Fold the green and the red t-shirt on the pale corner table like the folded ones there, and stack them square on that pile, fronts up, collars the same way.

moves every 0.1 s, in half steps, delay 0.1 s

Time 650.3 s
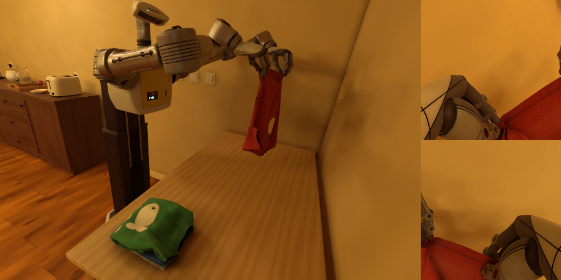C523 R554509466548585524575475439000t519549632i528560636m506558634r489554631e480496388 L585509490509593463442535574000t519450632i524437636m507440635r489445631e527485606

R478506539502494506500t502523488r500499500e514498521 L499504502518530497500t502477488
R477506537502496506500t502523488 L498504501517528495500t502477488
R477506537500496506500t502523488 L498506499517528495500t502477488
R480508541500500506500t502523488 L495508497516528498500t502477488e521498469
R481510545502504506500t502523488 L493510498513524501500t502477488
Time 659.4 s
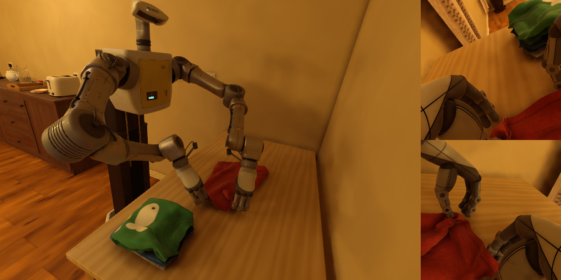C523 R500628409529593523547507412027t515529634i525572635m507572635r489573631e425546356 L536628400491599511511490599028t515472634i525427635m506427635r489426631e533542500

Lt500501500
Li500499500
R499492502t500499500i500501500m500501500r500501500 L499490502t500501500m500499500r500499500
R497480503 L499480502i500499500
R492464502t500498500i500502500m500502500r500502500 L501464502t500502500i500498500m500498500r500499500
R488452501i500501500e492468488 L501452502i500499500m500499500
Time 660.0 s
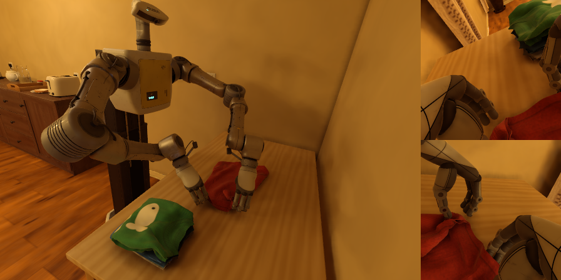C523 R500625409529593523547507412033t515526634i525576635m507576635r489576631e425544355 L536625400491599511511490599033t515474634i525425635m506424635r488424631e534540501

R488446501t500498500i500502500m500502500r500502500e494462487 L503444503t500502500i500498500m500498500r500498500
R488446503e495464489 L503446503
R492456508497492503500 L506452507498500499500r500499500
R497464513493482506500 L510458512498504499500r500499500e511474511
R503470524490474509500 L519462524495506497500
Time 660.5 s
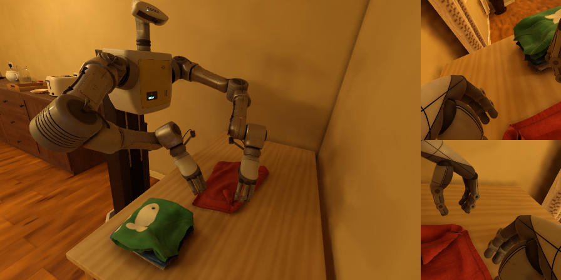C523 R498613409527594523550506414037t514524634i525578635m507578635r489578631e424536353 L537613401492599510511491599037t514476634i525422635m506422635r488422631e538532504

R508470535488470510500 L528462540495508497500
R513472546488470510500 L536464554495508497500
R517474555488470510500t500499500i500501500m500501500r500501500e562476516 L543464567495508497500t500501500i500499500m500499500
R521476563488472510500 L548468576497506497500
R522476566488472510500 L552468583497506497500e526482572
